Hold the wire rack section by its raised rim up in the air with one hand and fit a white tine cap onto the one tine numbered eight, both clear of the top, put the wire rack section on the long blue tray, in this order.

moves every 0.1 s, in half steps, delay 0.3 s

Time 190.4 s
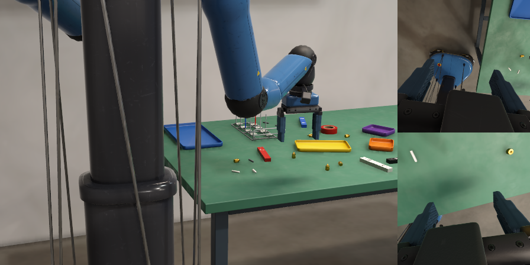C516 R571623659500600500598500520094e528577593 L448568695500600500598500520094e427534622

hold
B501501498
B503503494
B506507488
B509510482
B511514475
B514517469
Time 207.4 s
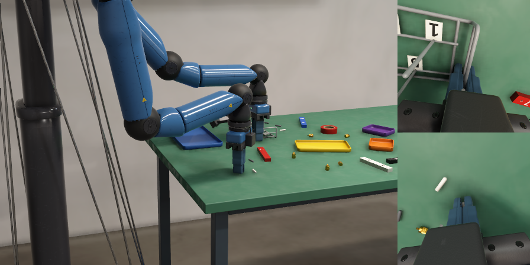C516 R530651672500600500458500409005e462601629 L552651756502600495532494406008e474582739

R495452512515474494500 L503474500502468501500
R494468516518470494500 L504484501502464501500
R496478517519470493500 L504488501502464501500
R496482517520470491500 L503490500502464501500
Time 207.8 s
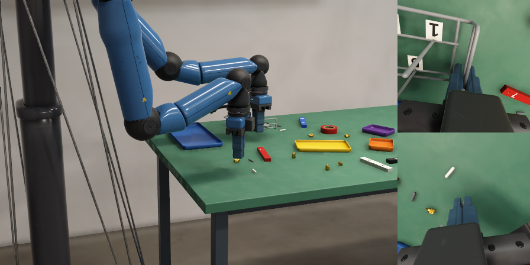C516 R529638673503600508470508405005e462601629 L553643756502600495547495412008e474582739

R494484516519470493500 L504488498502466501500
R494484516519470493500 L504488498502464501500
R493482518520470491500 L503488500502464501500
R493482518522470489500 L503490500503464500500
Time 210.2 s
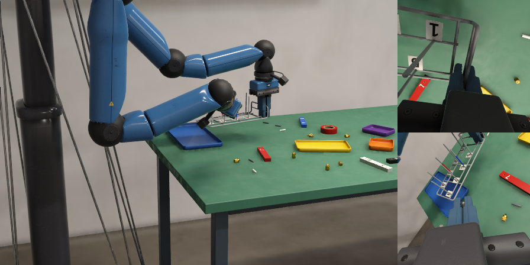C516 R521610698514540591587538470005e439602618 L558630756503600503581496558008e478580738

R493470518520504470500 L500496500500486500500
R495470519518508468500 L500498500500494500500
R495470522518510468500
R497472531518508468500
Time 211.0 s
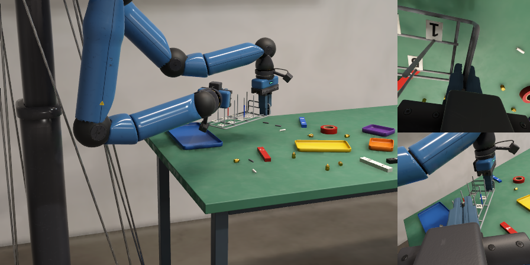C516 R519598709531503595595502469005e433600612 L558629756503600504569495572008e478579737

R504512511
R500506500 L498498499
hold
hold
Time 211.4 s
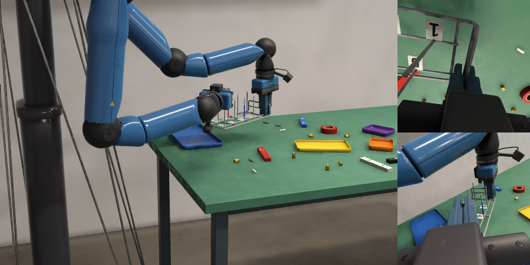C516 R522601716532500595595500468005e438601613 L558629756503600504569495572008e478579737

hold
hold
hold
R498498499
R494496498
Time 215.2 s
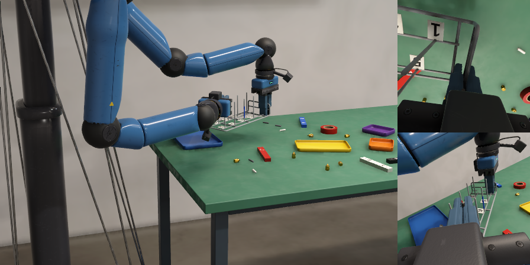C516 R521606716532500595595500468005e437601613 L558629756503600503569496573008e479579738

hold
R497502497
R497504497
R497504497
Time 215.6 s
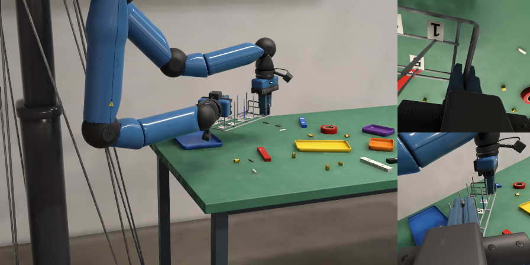C516 R521606715532500595595500468005e437601613 L558629755503600503569496573008e478579737

R497506497
R497506497
hold
hold
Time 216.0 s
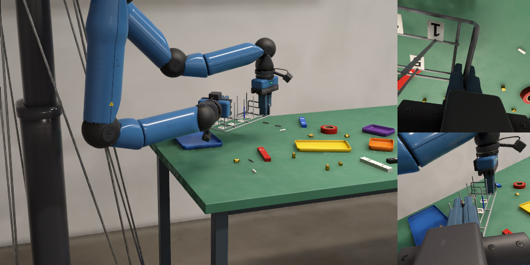C516 R521606715532500595595500468005e437601613 L558629756503600503569495573008e478579737

R498502499
R499502502
R499500502498494499500
R499500502498488499500 L498498499496500505500
R499502502500480500500 L498498499496500505500
R499502502499474502500 L498498499493500505500
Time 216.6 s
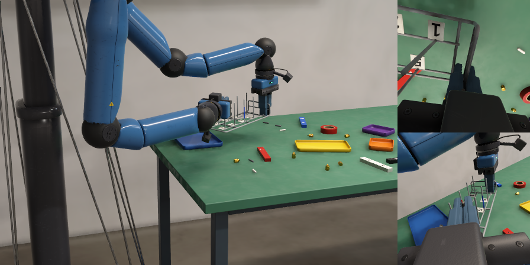C516 R520607716530500595595500470005e438601613 L558629756503600503569496573008e478579737

R500500503499472502500
R500502503500472500500 L498496499496500505500
R500500500500482500500 L497496497496500505500
hold
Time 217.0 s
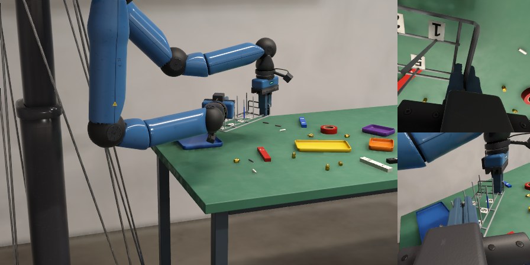C516 R520607716515500599599500485005e443602618 L558629756502600501569498573008e479578738

hold
hold
R500500503500516500500 L497496497496500505500
R502502501500532500500 L497498497495500506500
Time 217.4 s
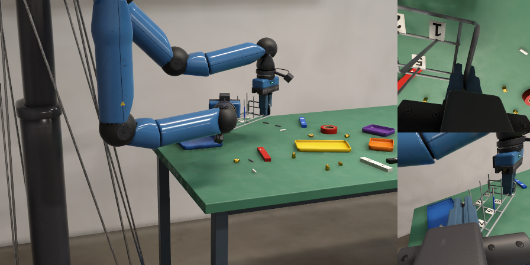C516 R520607716504500600600500496005e447602620 L558629756501600501569499573008e480578738

R503502500498538499500 L495498496492500506500
R501500498498538499500
R501502498499538502500 L495496496494500508500
R501502498499532502500 L495496496492500509500
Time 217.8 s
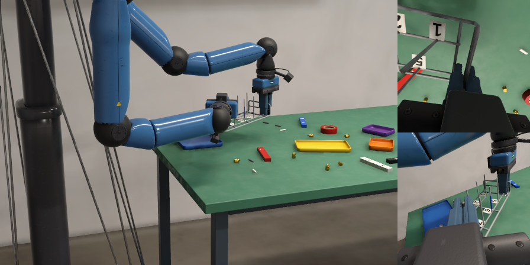C516 R521607716523500597597500477005e440602616 L558629756500600500569500572008e480578738

R501502498500506500500
R500506500500480500500
R502506501499466502500
R502506501497464500500 L500496497492500506500
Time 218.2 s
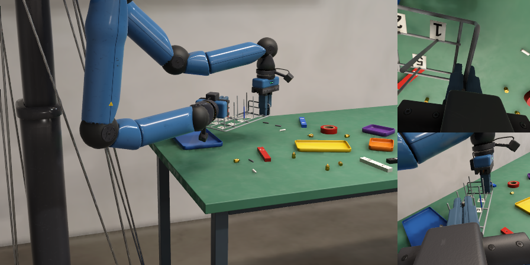C516 R520607716541500591591500459005e436601611 L557629755499600499569502572008e480577739

R499506502498464499500
R499506502500464500500 L497494497
R499504502499464502500
R499504502497466500500
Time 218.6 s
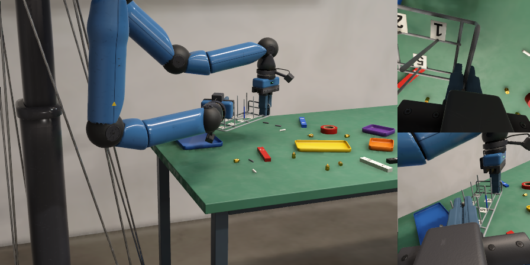C516 R521607716517500599599500483005e443602618 L558629755498600498569503573008e481576739

R499504502497480500500
hold
R499502502500500500500
hold
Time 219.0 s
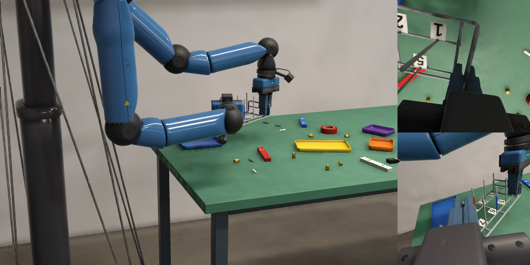C516 R520607716491500600600500509005e453602623 L558629755498600498569503573008e481576739

hold
R502504501499516502500 L497496497492500506500
R503506503499532502500
R500506500499538502500 L495494496494500508500
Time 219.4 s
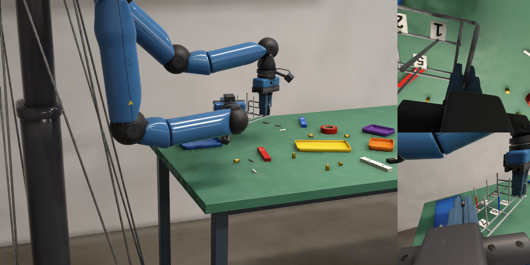C516 R520607716490499600600499510005e453602623 L558629755498600498569503572008e481576739

R500504500499538502500
R500502500500538500500 L497494497
R501502498500538500500
R504502498499538502500 L497496497492498506500
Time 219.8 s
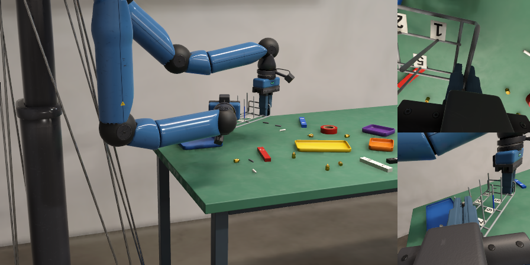C516 R521608716512499599599500488005e443602618 L558629755497600497569505572008e482576739

R503504497499534502500
R500504497500522500500 L497496497
hold
hold
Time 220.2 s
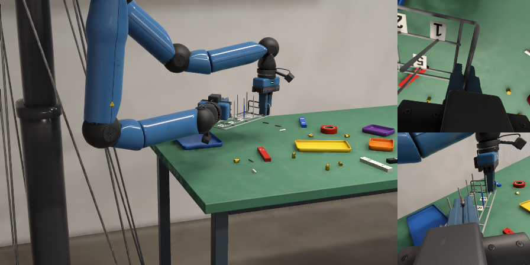C516 R521608716539500592592500461005e436601610 L557629755497600497569505572008e482576739

hold
R500504500499492502500
R500506500499486502500
R500508500499484502500
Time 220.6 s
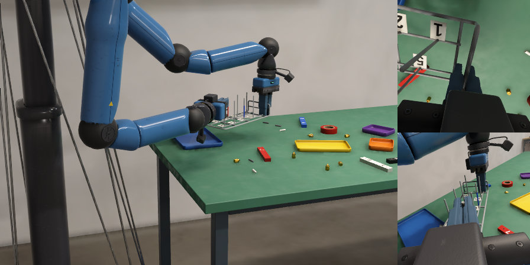C516 R521608716544499590590500456005e436601609 L557629755497600496569505572008e482576739

R497510500500480500500 L497496497492500506500
R497510500500474500500
R499508502499468502500 L497494497491500508500
R499508502497464500500
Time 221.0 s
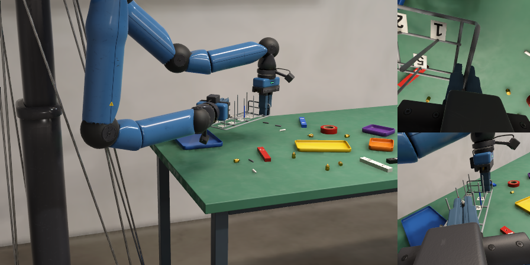C516 R521609716535499594594500465005e438601613 L557629755497600497569505573008e482576739

R499508502497464500500
R497504500499464502500 L497496497
R497502500499468502500
R497502500499494502500
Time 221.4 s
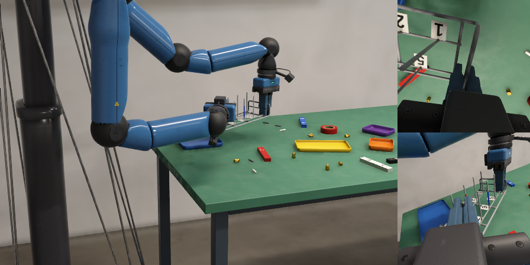C516 R520610716507499600600499493005e446602620 L557629755496600495569506572008e482575740

R500502500500522500500
R497502500500536500500
R497500497500538500500
R500500497500538500500
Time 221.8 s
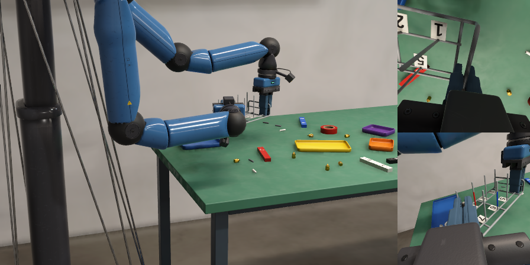C516 R521610716502500600600500498005e449603621 L558629755496600496569506572008e482575740

R503502497499534502500
R503502497499522502500 L498498499497498503500
R501502498 L500496500500500500500
L502496501503500497500
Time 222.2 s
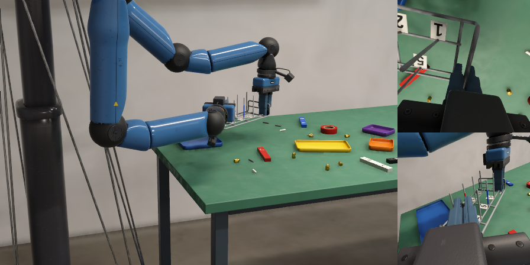C516 R520610716528500596596500472005e439602614 L557629755496600496569506572008e482575740

L503496503507500495500
L500496503508500494500
L500496503506500492500
R500494500497500503500 L500498500504500495500
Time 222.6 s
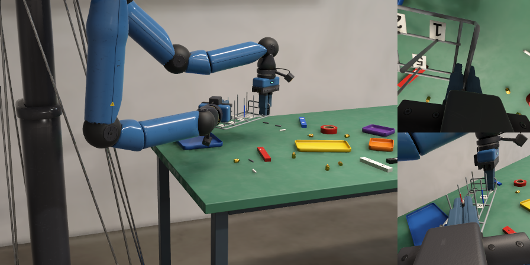C516 R521610716532500595595500468005e438601613 L558629755499600499569502572008e480577738

R502490501496500505500
R502490501496500505500 L500500500
R502492501497500503500
R502494501
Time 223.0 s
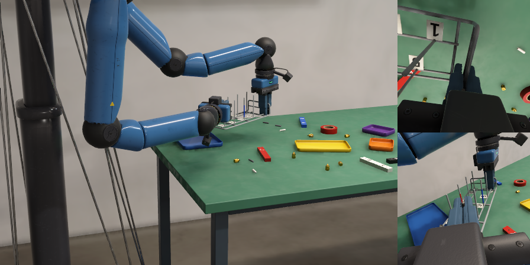C516 R521609716532501595595501468005e438601613 L558628756503600503569495572008e478579737

R500496500499500502500
L500498500501500498500
hold
hold
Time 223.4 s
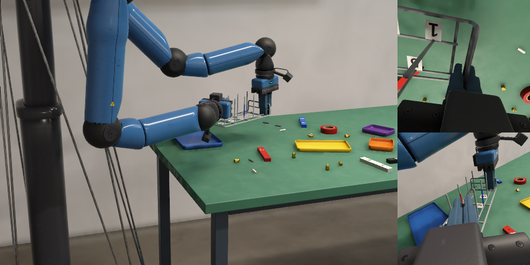C516 R521608716532503595595502468005e438601613 L558629756503600503569496572008e479579738

hold
hold
L500500500
L500502500
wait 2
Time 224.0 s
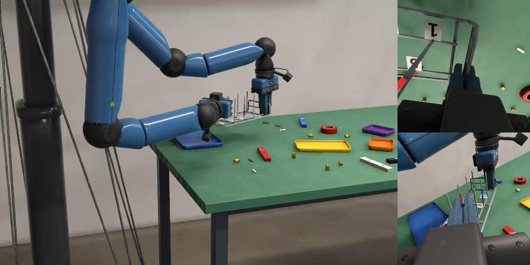C516 R521608716532504595595502468005e438601613 L558629756504600503569495572008e478579737

hold
R497508500503500497500
R496514499505500494523
R497510497505500497500
hold
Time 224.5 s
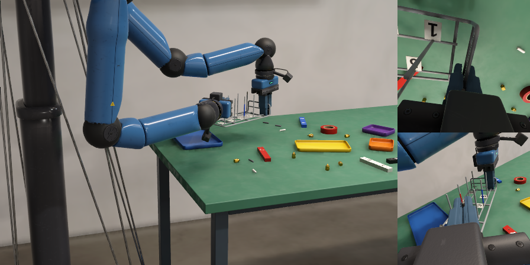C516 R521608716532503595595502468005e438601613 L558629756504600503569495572008e478579737

hold
hold
R500500500
hold
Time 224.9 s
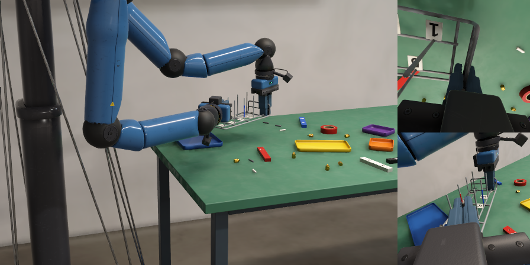C516 R521610716532500595595500468020e438601613 L558629756504600504569494572008e478579737

R498500493
R494498485
R488490467
R485482449 L497498500499498502500
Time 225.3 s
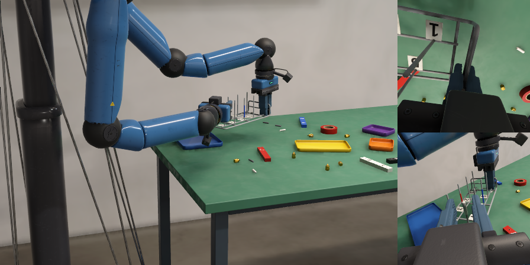C516 R521610715532500595595501468028e437601613 L558629756504600504569495572008e478579737

R498480433 L488500505499494502500
R519480424501500498500 L474502515500490500500
R545486428 L452506530500480500500
R564494436 L434510542499470502500
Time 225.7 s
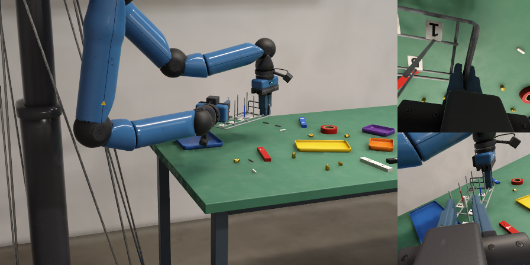C516 R520606703532500595595500468028e430600611 L557629757504600503567495574008e478580738

R573500441 L423512548499466502500
R576500441 L418512549500464503500
R575498438 L418512549500462503500
R574498436 L418512549500462503500
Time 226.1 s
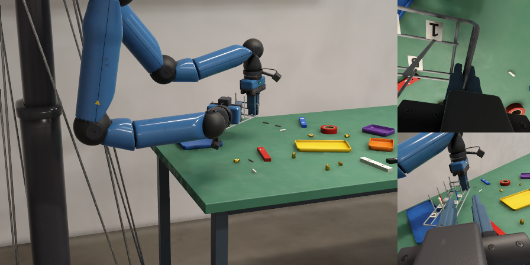C516 R533605688531500595595500469028e434601618 L542631766503600504548495588008e467587740

R570498441 L416512547502464501500
R563500449 L418512549500464500500
R546500463 L417512550499462502500
R526498478 L417512550499462502500
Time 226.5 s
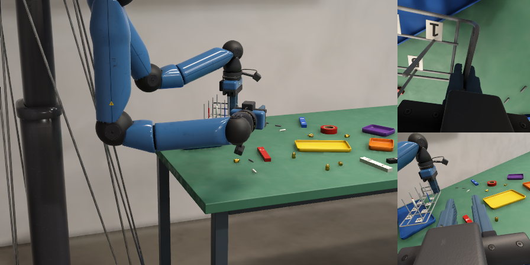C516 R549605675531499595595500469028e448603621 L524634777501600505521495598008e454594741

R510498491 L417512550500464503500
L418510549502464501500
R500500500 L422510547500464500500
L429510542500468500500
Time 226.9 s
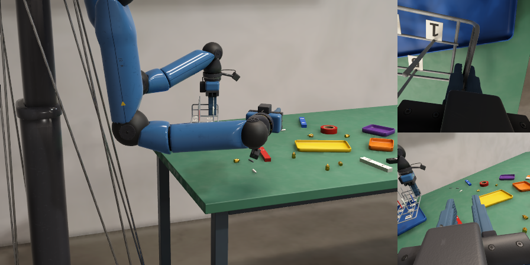C516 R554605671531499595595500469028e455602621 L508637787500600505496495600008e443598741

L446508531500476503500
L468504520500486503500
L485500508500494500500
hold
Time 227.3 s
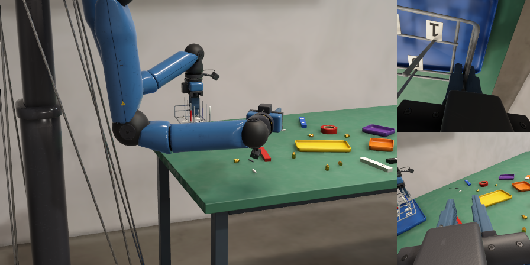C516 R554605671532499595595500468028e456602621 L492639796499600505473495596008e436599741

hold
L500500500
hold
L500506500
L501514498
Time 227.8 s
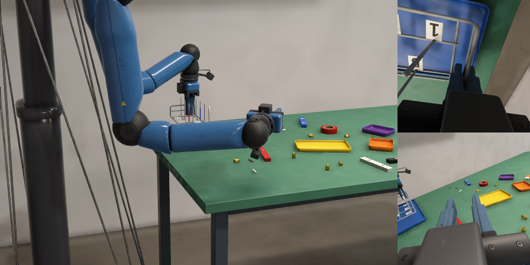C516 R554605671532500595595500468028e455602621 L491639797498600505470494595008e435600740

L500528497497500500500
L500538497
L501540498499500502500
L501536498
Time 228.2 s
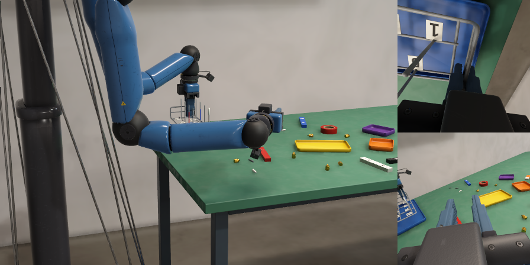C516 R554605671532500595595500468028e455602621 L491642797498600505470495595008e435600740

L500526500
L500516500
L498508499
L498506499500500500500
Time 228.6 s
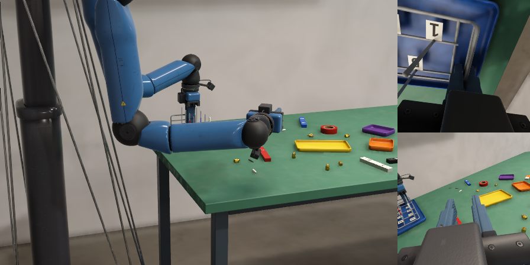C516 R554605671532500595595500468028e455602621 L491650797497600504470495595008e434600740

R500500500 L497504500506500502500
L497504503512500505500
L497502503509500505500
hold
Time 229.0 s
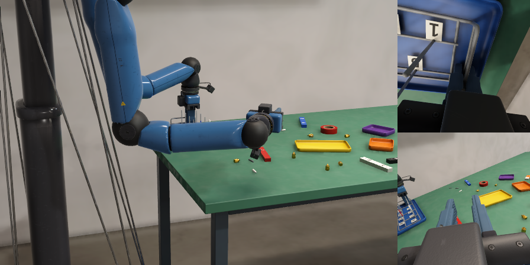C516 R554605671532499595595500468028e455602621 L491651797498600505470494595008e434600739

hold
L499504502502500501510
L499504502502500501505
hold
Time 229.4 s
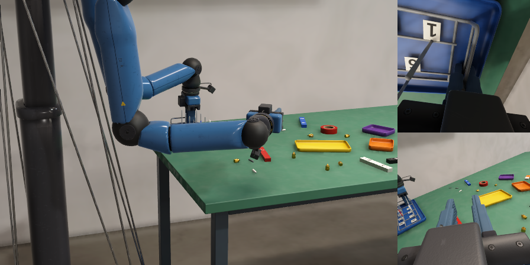C516 R554605670532499595595500468028e455602621 L491651797496599511470489595008e434600738

hold
hold
hold
hold
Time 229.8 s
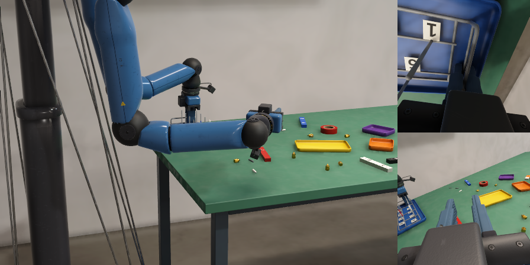C516 R554605670532499595595500468028e455602621 L491651797496599511470488595013e434600738

L498502499
L498496499500500500510
L498486499
L500474497
L502456494
L504440493
L504434493501500498500
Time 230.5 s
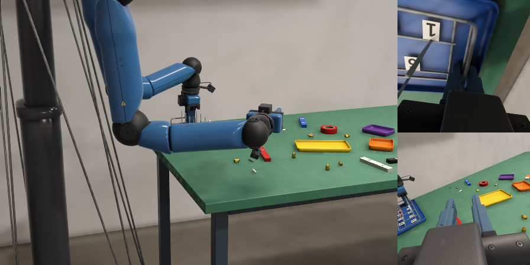C516 R554605671532500595595500468028e455602621 L491648797496599511470488595023e433600738

L504436495503500497500
L503452497504500495500
L503470497
hold
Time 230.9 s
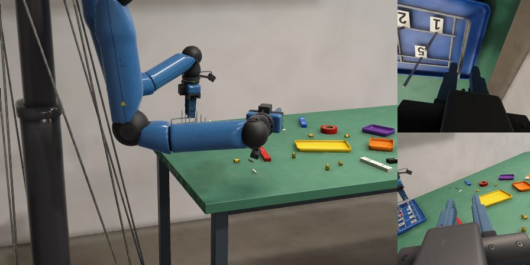C516 R554605671532499595595500468028e455602621 L491636795497599512470488595023e435600739

L500496500
hold
hold
hold
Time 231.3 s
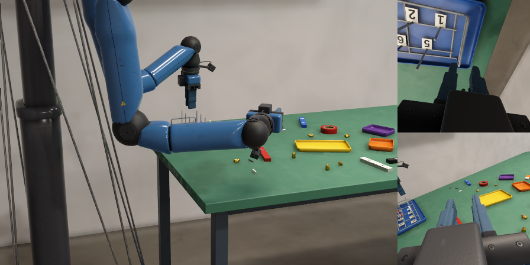C516 R554605671532499595595500468028e455602621 L492631795499599514470487594023e435600739

hold
hold
hold
hold
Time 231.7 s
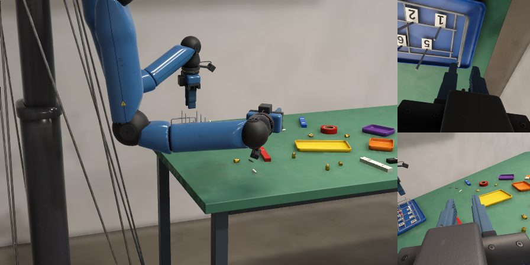C516 R554605671532500595595500468028e455602621 L492631795499599513470487595023e435600739

hold
hold
hold
hold
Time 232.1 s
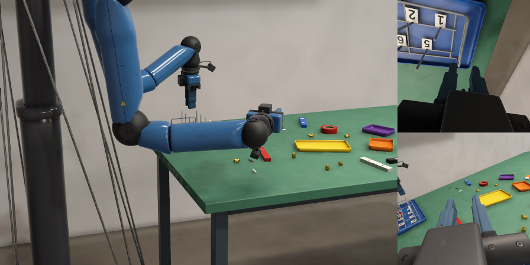C516 R554605671532500595595500468028e455602621 L492631795499599513470487595023e435600739

done
